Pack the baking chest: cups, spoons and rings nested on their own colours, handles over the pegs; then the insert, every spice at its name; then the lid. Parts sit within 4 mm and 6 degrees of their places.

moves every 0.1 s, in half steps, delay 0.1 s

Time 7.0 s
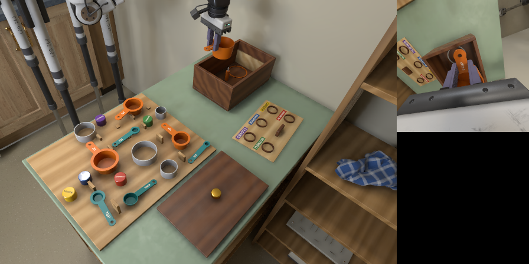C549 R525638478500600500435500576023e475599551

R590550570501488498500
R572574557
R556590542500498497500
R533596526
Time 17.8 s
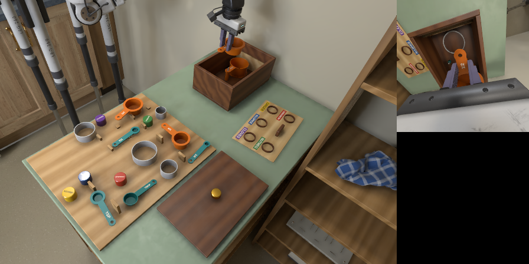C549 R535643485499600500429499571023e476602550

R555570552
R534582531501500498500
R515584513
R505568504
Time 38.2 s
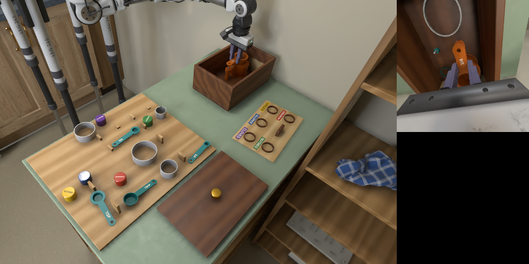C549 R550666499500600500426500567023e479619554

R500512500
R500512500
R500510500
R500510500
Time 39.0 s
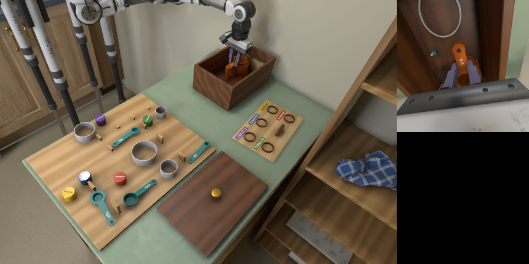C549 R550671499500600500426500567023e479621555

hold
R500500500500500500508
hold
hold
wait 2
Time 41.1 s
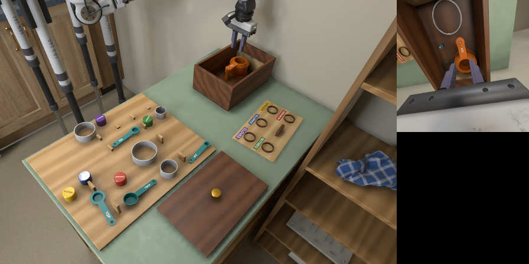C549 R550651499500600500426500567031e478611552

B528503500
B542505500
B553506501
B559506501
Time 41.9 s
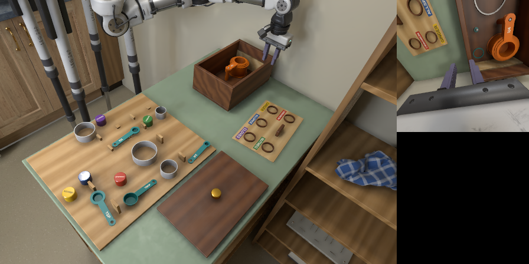C549 R580652480500600500426500567031e508611533

B526503500
B511502500
hold
hold
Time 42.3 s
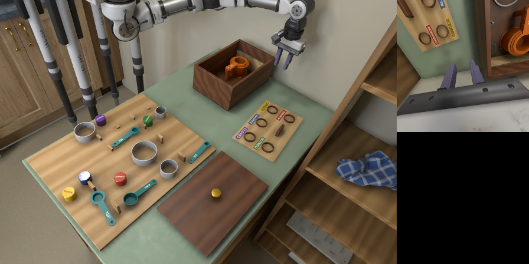C549 R591652474500600500426500567031e519611526

hold
hold
hold
hold
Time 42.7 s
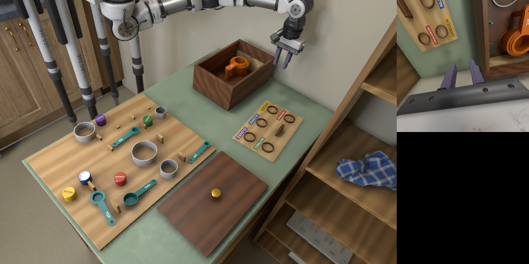C549 R590652474500600500426500567031e518611526

R489484491
R478472476
R454478452
R431494430
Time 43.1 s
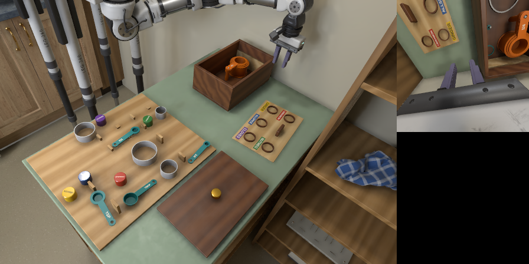C549 R587648471500600500426500567031e518610526

R416508414499500502500
R408516408497500503500
R406520406497500503500
R406520404496500505500
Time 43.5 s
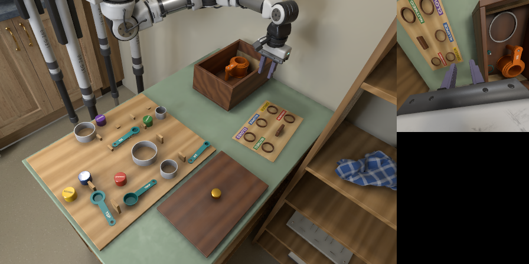C549 R569650453500600499426500567031e518609526

R406520404496500505500
R405522405496500505500
R406520406496500505500
R406520406
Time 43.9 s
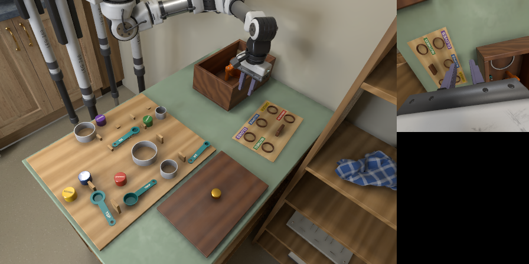C549 R549654432497600497426500567031e520610519

R408520405496500502500
R408520405495500503500
R406520406496500505500
R406520406496500505500
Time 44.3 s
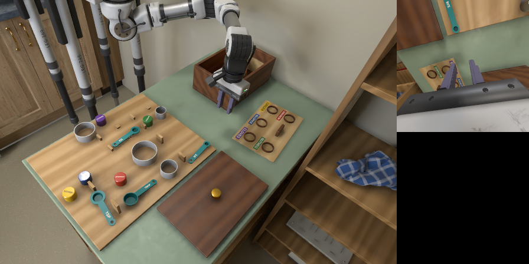C549 R530658412495600495426500567031e523611507

R408518405
R409518406495500503500
R406520406
R406520406496498505500
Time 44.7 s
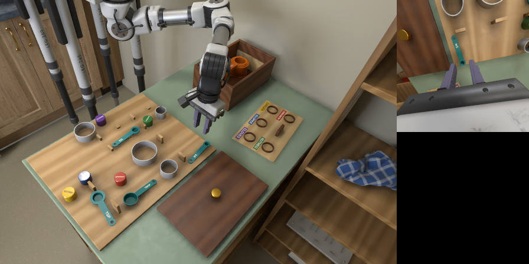C549 R510663392493599492426500567031e524612488

R408520405
R409520406496500502500
R409520406496500502500
R409520406
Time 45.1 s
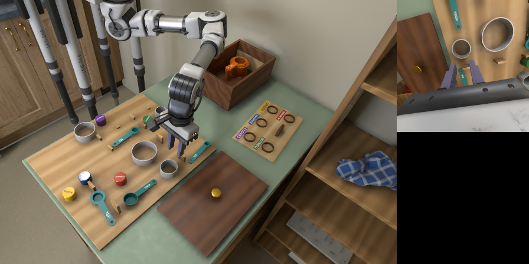C549 R491667372492599491425500566031e519613467

R411524410
R420528418497500500500
R445532442
R468534467
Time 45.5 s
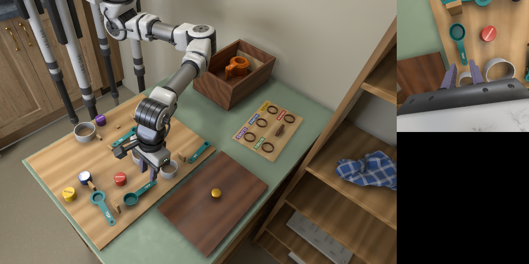C549 R473672353491599490425500566031e510616447

R488524487
hold
hold
hold
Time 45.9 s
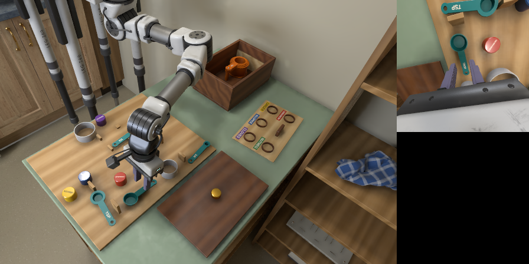C549 R470676351491599489425500566031e507619442

hold
R502522501499502502500
R502542501
R500546500
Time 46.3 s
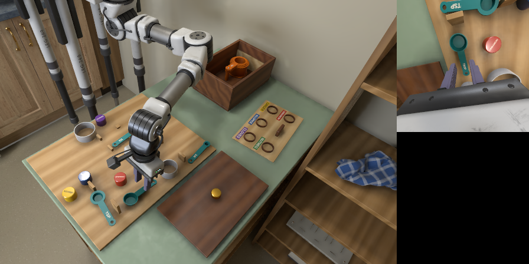C549 R470679351490599489425500567031e507619442

R500536500
R499524502
R500516500
R500508500
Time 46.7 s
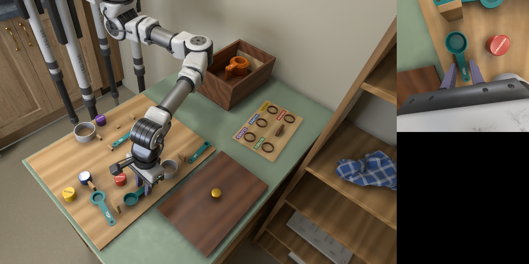C549 R470686351490599489425500567031e508623442

hold
hold
R500500500500500500484
hold
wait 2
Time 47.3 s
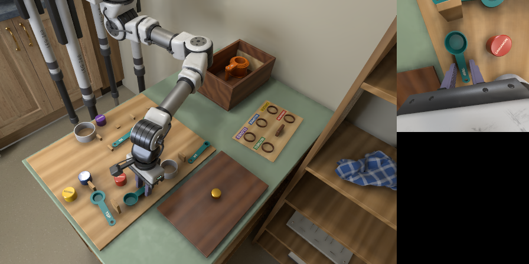C549 R470687351490599489425500567031e508624442

hold
hold
hold
hold
R501474498
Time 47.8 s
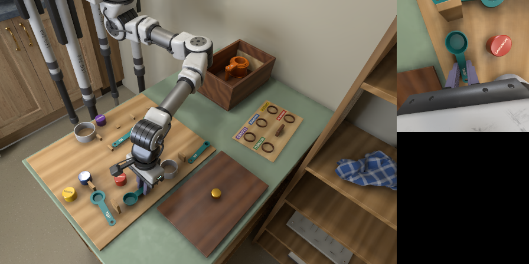C549 R470687351490599489425500567017e508624442

R501446498
R502416501
R506400508
R521400528
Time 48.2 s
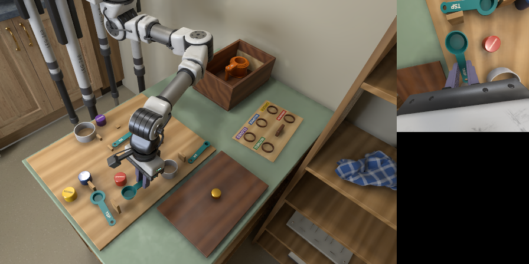C549 R471674351490599488425500567017e507619443

R537412553502496501500
R557434578502482501500
R568452596503468503500
R573470605506450502500
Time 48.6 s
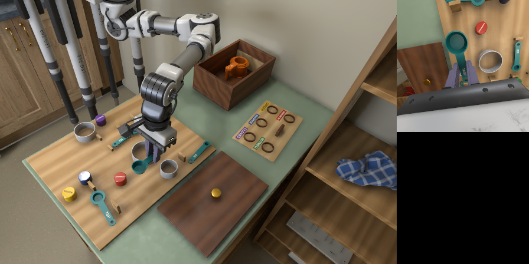C549 R480657364490599488420500560017e512609454

R575480606507434504500
R573486605506420505500
R570490603505412507500e517478618
R570490600506410508500e508480613
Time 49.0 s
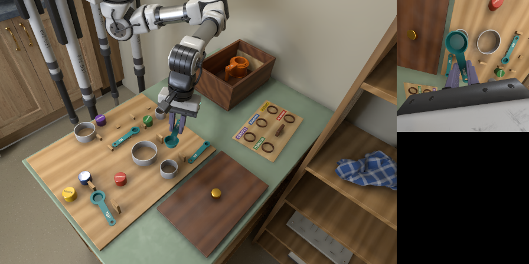C549 R495653386494599487401495514017e520603478

R571490598505412510500
R568490598503412508500e495490610
R568490598502410507500e495510607
R570488597501410508500e487508607
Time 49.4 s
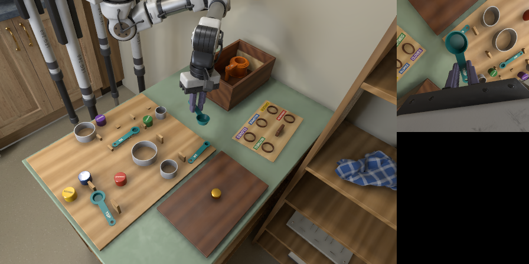C549 R510650407496599486413490451017e520600502

R570490597499412507500
R570488597498412506500
R570488597496412507500e460488595
R570488597495412506500e467514588
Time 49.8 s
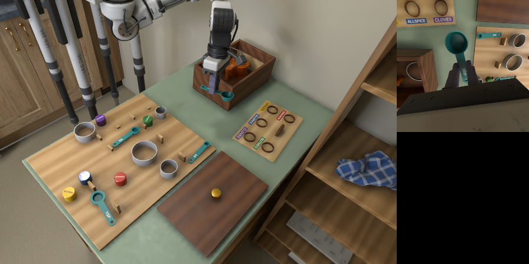C549 R524648428501599483462485409017e515599525

R571490595495412506500e464514582
R572490597495410503500e455498574
R573490599493412502500
R574490604494416500500
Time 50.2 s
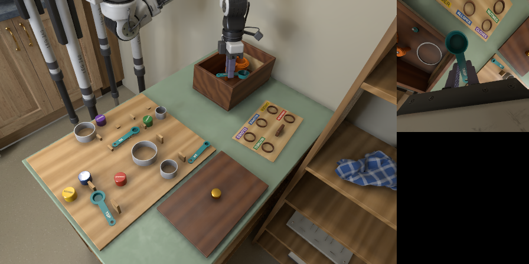C549 R539646449509598481526480405017e507600543

R577494606494424500500
R577502606496438499500
R575514606497456497500
R568536598498474499500
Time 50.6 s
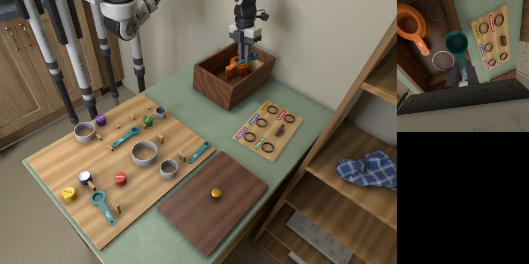C549 R553645468517597483565476428017e496598555

R557556584
R538582554
R521602528
R505606510
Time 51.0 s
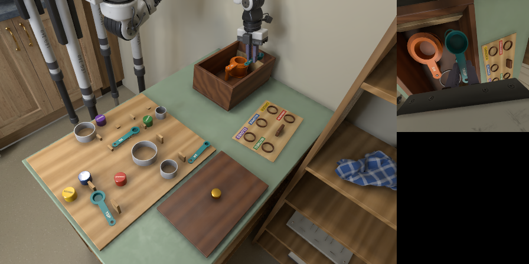C549 R565656486519597485573476437017e493605561

R499594502e506546508
R498570499e506538505
R498546499
R498524499
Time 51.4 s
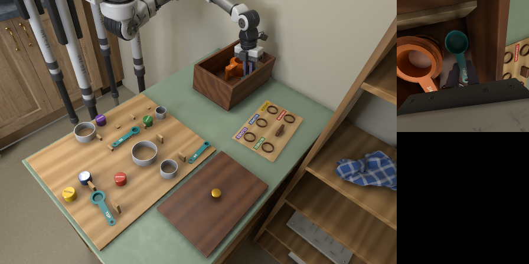C549 R566677487519597485573476436017e494615563

hold
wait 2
R502500501
R502504504
R502510504
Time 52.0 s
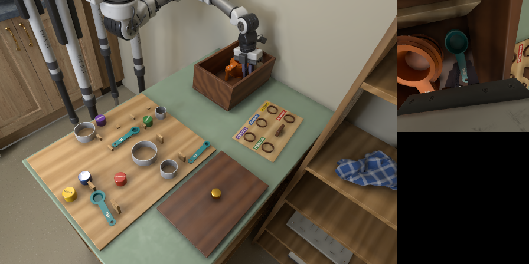C549 R566679487519597485573476436017e494616563

R500512503
R500512500
R500510500
R500510500
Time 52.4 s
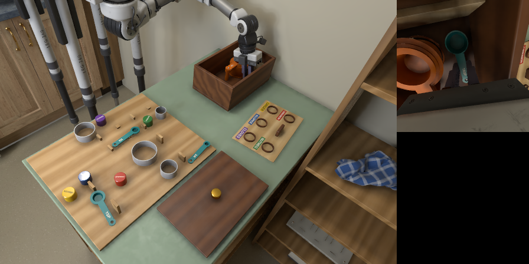C549 R567681488519597485573476436017e494617563

R500512500
R500510500
hold
hold
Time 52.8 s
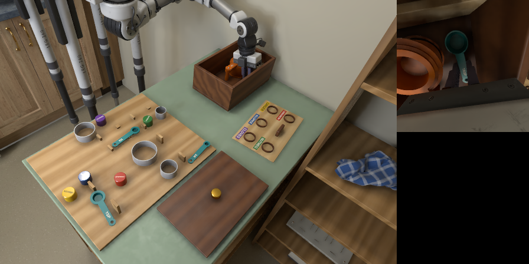C549 R567683488519597485573476436017e495618563

hold
R500500500500500500506
hold
hold
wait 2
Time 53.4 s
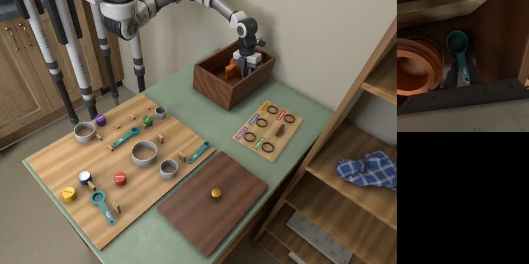C549 R567683488519597485573476436023e495618563

hold
R500474500
R500446500
R502412501
R500392500
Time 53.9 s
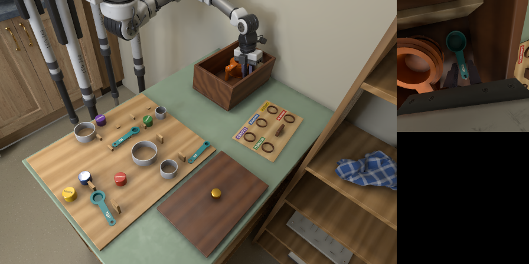C549 R567680488519597485573476436023e494616563

R491386489
R480396475500500500503
R459420446502502501500
R440444422502504501500
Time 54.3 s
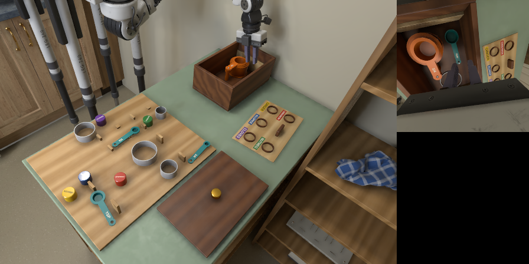C549 R564655485520597485573475436023e492604561

R426470405500510503500
R419488398500518503500e536504468
R414502394502528504500e552530461
R414510394500534506500
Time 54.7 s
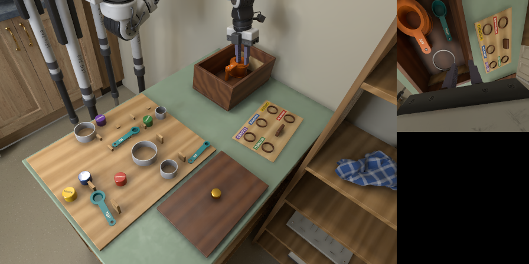C549 R550647467517597485568477431026e496599555

R416514396502540507500
R414514397503544505500
R414516397503546505500
R414516397503548505500
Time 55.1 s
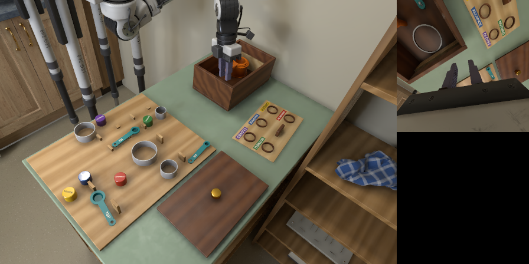C549 R532650444509598483547481414026e507601542

R414516397506548505500e549506397
R414516397506546505500
R416516399505546504500
R417516397505546504500
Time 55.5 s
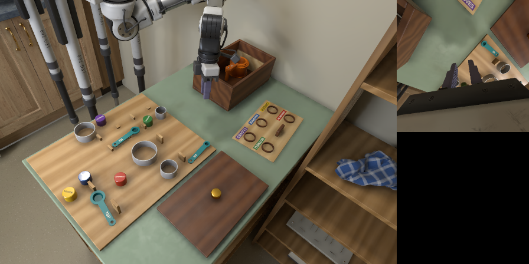C549 R514653422500599486516486402026e517602521

R416514399506546502500
R416516399506546502500
R417516400504546501500
R419516398506546500500e487516362
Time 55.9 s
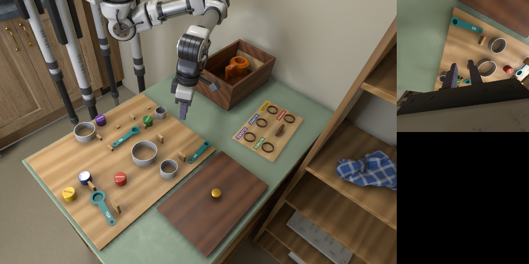C549 R496657401493599491482490402026e521602493

R419514398506546500500e475520360
R417514397506546500500
R419516398506546500500
R419516398504544498500
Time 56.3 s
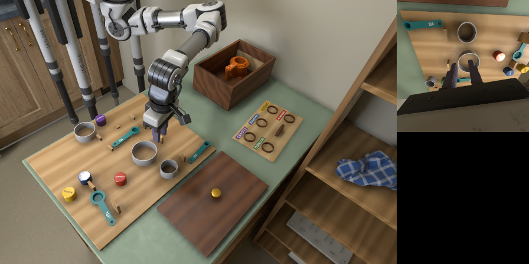C549 R478660379491600499450495413026e516606464

R419516398503540497500
R420516397503534497500
R420516397503526497500e403510392
R421516398501518498500
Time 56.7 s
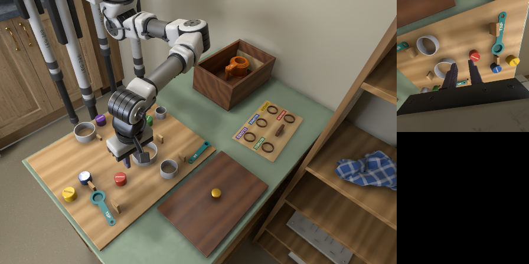C549 R461663357493600505427499432026e501609437

R428516406498510499500
R442520421
R466528450498500499500
R486530477
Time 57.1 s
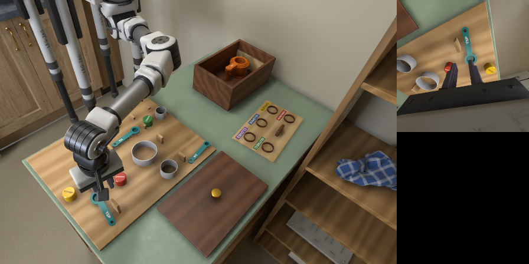C549 R445667338494600507421500439026e479613419

R498522493
R501508498
hold
hold
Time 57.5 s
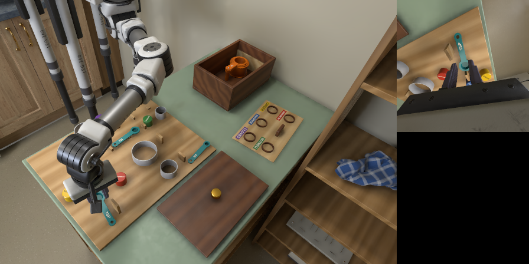C549 R443672335495600507421500439026e476616417

R496518505497498497500
R494540510493498496500
R495554509491498495500
R496554505494498495500
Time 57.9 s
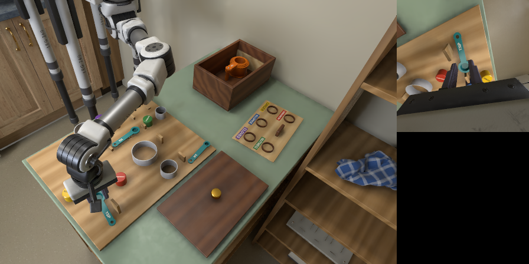C549 R443675336496600504421500438026e478617418

R499546502
R500532500
R500518500
R500512500
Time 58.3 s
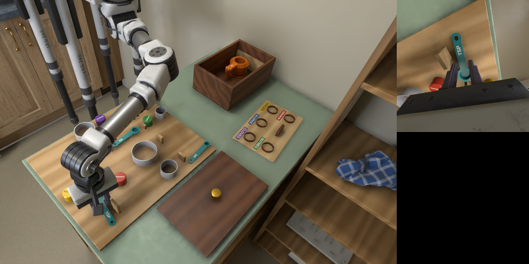C549 R442685337499600502422500437026e480620418

hold
hold
R500500500500500500488
hold
hold
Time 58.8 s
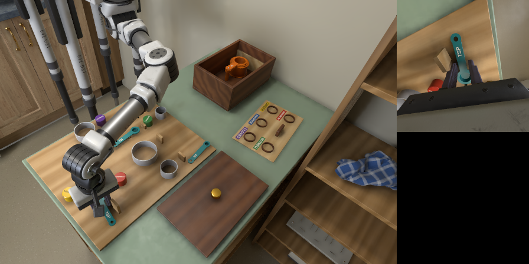C549 R442686337499600502422500437026e480621418

hold
hold
hold
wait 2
R500474500
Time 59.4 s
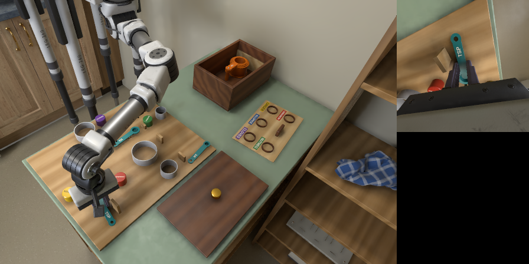C549 R442686337499600502422500437017e480621418

R500444500
R500408500
R502382501
R503368500
